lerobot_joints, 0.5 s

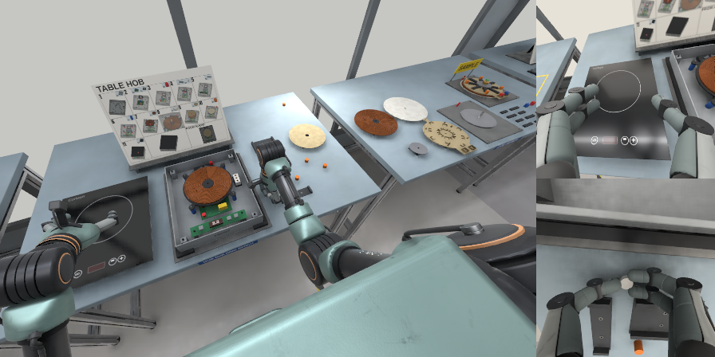R joints 21 -6 84 -5 -104 -7, 527 -198 859, 0 0 -100, 99 14 0, 7, tips 0 -14 128, 12 10 130, -12 10 130. L joints -6 15 138 0 -79 91, 511 295 1065, 80 13 -59, -2 -97 -24, 73, tips 0 46 146, 12 -45 147, -12 -44 146. Torso joints 782. Base. Head -22 52. Camera 122 -27 1537, 57 -23 -79, -37 -93 0
{"right_j1.pos": 20.9, "right_j2.pos": -5.7, "right_j3.pos": 83.6, "right_j4.pos": -5.4, "right_j5.pos": -104.2, "right_j6.pos": -7.2, "right_grip.pos": 6, "right_thumb_x.pos": 0.0, "right_thumb_y.pos": -14.0, "right_thumb_z.pos": 128.4, "right_index_x.pos": 11.5, "right_index_y.pos": 10.5, "right_index_z.pos": 130.2, "right_middle_x.pos": -11.5, "right_middle_y.pos": 10.1, "right_middle_z.pos": 130.1, "left_j1.pos": -5.7, "left_j2.pos": 14.6, "left_j3.pos": 137.9, "left_j4.pos": 0.1, "left_j5.pos": -79.2, "left_j6.pos": 90.6, "left_grip.pos": 58, "left_thumb_x.pos": 0.0, "left_thumb_y.pos": 45.8, "left_thumb_z.pos": 145.7, "left_index_x.pos": 11.5, "left_index_y.pos": -44.8, "left_index_z.pos": 146.7, "left_middle_x.pos": -11.5, "left_middle_y.pos": -44.5, "left_middle_z.pos": 146.5, "t1.pos": 782.2, "forward.pos": 0.0, "left.pos": 0.0, "turn_left.pos": 0.0, "pan.pos": -22.0, "tilt.pos": 52.0}

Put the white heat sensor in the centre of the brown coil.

{"right_j1.pos": 21.4, "right_j2.pos": -6.9, "right_j3.pos": 96.6, "right_j4.pos": -7.0, "right_j5.pos": -113.5, "right_j6.pos": -8.8, "right_grip.pos": 0, "right_thumb_x.pos": 0.0, "right_thumb_y.pos": -11.4, "right_thumb_z.pos": 128.0, "right_index_x.pos": 11.5, "right_index_y.pos": 8.1, "right_index_z.pos": 129.6, "right_middle_x.pos": -11.5, "right_middle_y.pos": 8.2, "right_middle_z.pos": 129.6, "left_j1.pos": -5.8, "left_j2.pos": 14.5, "left_j3.pos": 138.0, "left_j4.pos": 0.1, "left_j5.pos": -79.2, "left_j6.pos": 90.6, "left_grip.pos": 58, "left_thumb_x.pos": 0.0, "left_thumb_y.pos": 45.8, "left_thumb_z.pos": 145.7, "left_index_x.pos": 11.5, "left_index_y.pos": -44.0, "left_index_z.pos": 146.7, "left_middle_x.pos": -11.5, "left_middle_y.pos": -44.3, "left_middle_z.pos": 146.5, "t1.pos": 782.2, "forward.pos": 0.0, "left.pos": -0.3, "turn_left.pos": 0.0, "pan.pos": -22.0, "tilt.pos": 52.0}
